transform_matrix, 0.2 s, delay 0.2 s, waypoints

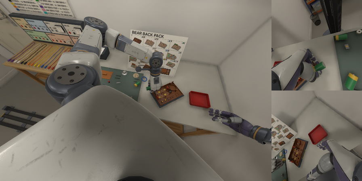R 488 -141 146, -35 84 -41, 80 4 -61, 96, tips 15 -12 123, 21 106 124, 4 106 125, -13 107 122, -28 104 102. L 397 225 77, 13 28 -95, 43 85 31, 11, tips 15 -28 124, 17 -62 125, 6 -45 62, -10 -42 56, -22 -42 51. Base. Head 47 60. Camera 95 49 633, 33 36 -87, 74 -68 0
right matrix: 0.494 0.795 -0.352 0.488 0.537 0.040 0.843 -0.141 0.684 -0.605 -0.407 0.146; gripper: 0.096; thumb: 0.015 -0.012 0.123; index: 0.021 0.106 0.124; middle: 0.004 0.106 0.125; ring: -0.013 0.107 0.122; little: -0.028 0.104 0.102
left matrix: -0.892 0.432 0.130 0.397 0.451 0.848 0.278 0.225 0.010 0.306 -0.952 0.077; gripper: 0.011; thumb: 0.015 -0.028 0.124; index: 0.017 -0.062 0.125; middle: 0.006 -0.045 0.062; ring: -0.010 -0.042 0.056; little: -0.022 -0.042 0.051
base: 0.000 0.000 0.000
head: 0.826 1.055

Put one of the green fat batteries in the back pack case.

right matrix: 0.490 0.798 -0.351 0.488 0.538 0.040 0.842 -0.141 0.686 -0.601 -0.410 0.146
left matrix: -0.956 0.267 0.121 0.441 0.293 0.874 0.386 0.173 -0.003 0.405 -0.914 0.074; gripper: 0.000; thumb: 0.018 -0.047 0.118; index: 0.019 -0.045 0.119; ring: -0.010 -0.041 0.057; little: -0.021 -0.040 0.052
base: 0.000 0.000 0.001
